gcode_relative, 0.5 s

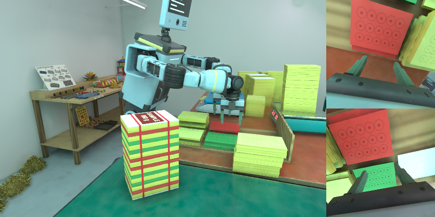R 567 -260 99, 0 -2 -100, 100 9 0, 76. L 498 -106 98, -1 2 -100, -100 -8 0, 75. Base. Camera 668 -1322 464, -40 87 -27, 91 41 -2

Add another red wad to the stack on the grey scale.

M100 (base) -0.1 1.0 0.0
